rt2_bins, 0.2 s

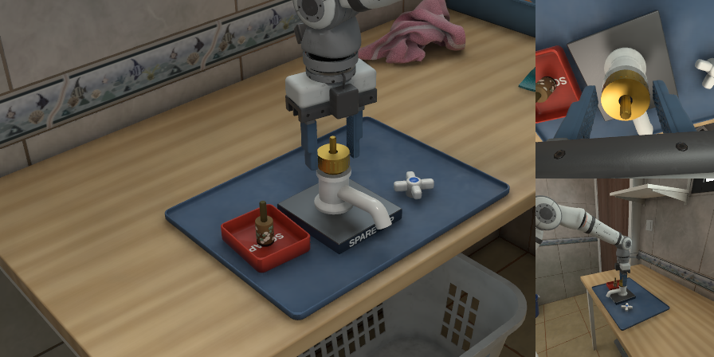R 634 -147 103, 0 0 -100, -63 -78 0, 53. Camera 247 750 698, 40 -74 -54, -89 -45 -6

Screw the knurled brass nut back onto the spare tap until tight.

0 127 128 128 128 128 127 225
